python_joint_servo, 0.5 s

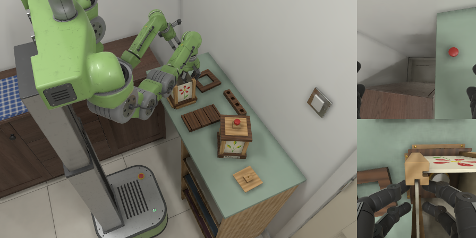R joints -42 41 18 36 140 118 0, 513 188 109, -1 0 -100, -100 -2 1, 15, tips 18 -16 146, 18 16 146, -18 16 147, -18 -16 147. L joints 29 -2 31 90 29 -101 90, 546 467 162, 48 31 -82, 5 -95 -32, 126, tips 18 84 141, 18 -84 141, -18 -84 141, -18 84 141. Torso joints 826. Base. Camera 45 -779 1188, 23 56 -80, 92 -39 -1
right.servo_j([-0.725, 0.713, 0.317, 0.635, 2.451, 2.063, 0.009])
right.gripper.move(0.015)
right.move_thumb(0.018, -0.016, 0.146)
right.move_index(0.018, 0.016, 0.146)
right.move_middle(-0.018, 0.016, 0.147)
right.move_ring(-0.018, -0.016, 0.147)
left.servo_j([0.508, -0.036, 0.547, 1.565, 0.513, -1.769, 1.568])
left.gripper.move(0.126)
left.move_thumb(0.018, 0.084, 0.141)
left.move_index(0.018, -0.084, 0.141)
left.move_middle(-0.018, -0.084, 0.141)
left.move_ring(-0.018, 0.084, 0.141)
torso.move(0.826)
base.move(0.000, 0.000, 0.000)

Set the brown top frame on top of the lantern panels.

right.servo_j([-0.725, 0.685, 0.457, 0.642, 2.339, 2.251, -0.104])
right.move_thumb(0.018, -0.015, 0.146)
right.move_ring(-0.018, -0.017, 0.147)
left.servo_j([0.411, -0.014, 0.546, 1.504, 0.477, -1.809, 1.680])
